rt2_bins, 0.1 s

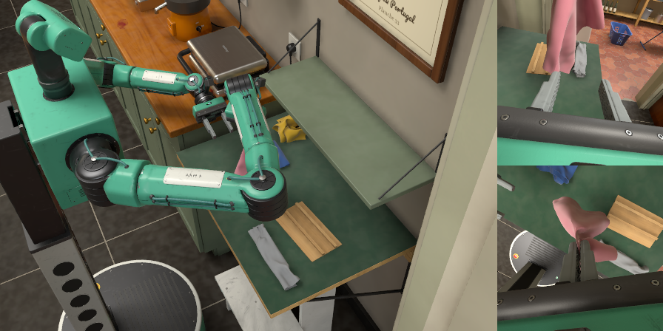R 530 -122 344, 16 13 -98, 66 -75 1, 3. L 504 53 223, 0 -96 -27, -100 0 0, 53. Base. Camera 25 -1251 1504, 28 63 -72, 89 -45 -5

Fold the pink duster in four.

0 125 128 133 126 129 134 255 128 125 128 121 128 128 126 128 128 128
